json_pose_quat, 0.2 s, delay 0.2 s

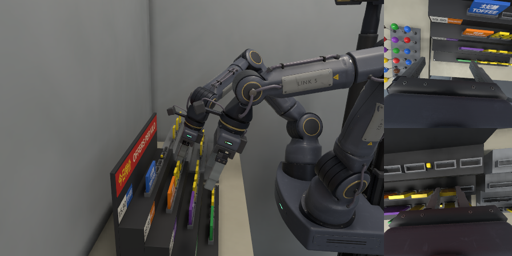R 535 17 166, 34 0 -94, 0 -100 0, 35. L 424 333 274, 34 0 -94, 0 -100 0, 107. Base. Camera 421 1008 620, 7 -94 -33, -100 -8 2
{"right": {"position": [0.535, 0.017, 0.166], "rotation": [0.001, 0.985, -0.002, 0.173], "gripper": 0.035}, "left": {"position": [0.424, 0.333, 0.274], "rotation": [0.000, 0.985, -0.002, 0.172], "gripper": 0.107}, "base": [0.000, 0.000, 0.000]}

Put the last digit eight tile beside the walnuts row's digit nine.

{"right": {"position": [0.536, 0.017, 0.162], "rotation": [0.002, 0.985, -0.002, 0.172], "gripper": 0.050}}
